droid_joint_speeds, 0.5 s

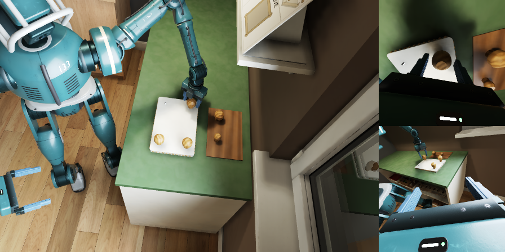R joints 29 34 -12 105 -71 86 -54, 425 -118 237, -7 95 -32, 100 8 2, 110. L joints 35 121 -80 116 101 -44 -64, 179 546 65, 0 -1 -100, 84 55 -1, 62. Torso joints 372. Base. Camera 862 98 1165, -43 30 -85, 41 91 11

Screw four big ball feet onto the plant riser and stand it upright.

[0.00, 0.00, 0.00, 0.00, 0.00, 0.00, 0.00, 0.00, -0.01, 0.10, 0.20, -0.05, 0.20, -0.18, 0.53, 0.44, 0.000, 0.000, 0.000, 0.000]
